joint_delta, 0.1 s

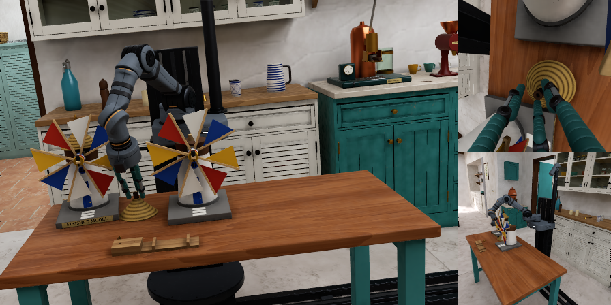R joints -7 35 47 94 -29 74 -3, 458 -153 78, -40 7 -91, 60 77 -21, 38. Torso joints 689. Base. Camera 2079 52 583, -97 7 -24, 9 99 -9

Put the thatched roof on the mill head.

R500500500500500500500477 B500500500
